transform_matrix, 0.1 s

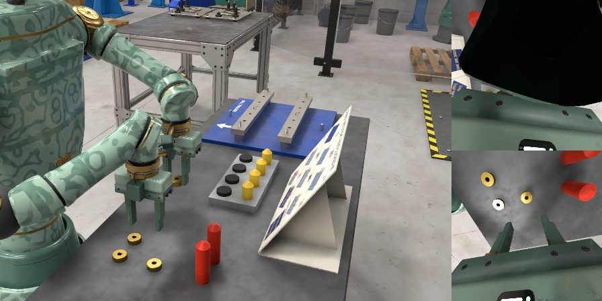R 458 -135 141, 0 -1 -100, 100 0 0, 54. L 464 14 171, 1 -1 -100, -100 0 -1, 33. Base. Camera 864 -853 713, -28 85 -44, 95 32 3
right matrix: 0.003 1.000 0.002 0.458 1.000 -0.003 -0.008 -0.135 -0.008 0.003 -1.000 0.141; gripper: 0.054
left matrix: -0.004 -1.000 0.009 0.464 -1.000 0.004 -0.010 0.014 0.010 -0.009 -1.000 0.171; gripper: 0.033
base: 0.000 0.000 0.000

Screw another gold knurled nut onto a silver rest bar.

right matrix: 0.003 1.000 0.004 0.458 1.000 -0.003 -0.004 -0.118 -0.004 0.004 -1.000 0.142
left matrix: -0.005 -1.000 0.001 0.465 -1.000 0.005 -0.006 0.060 0.006 -0.001 -1.000 0.169; gripper: 0.000
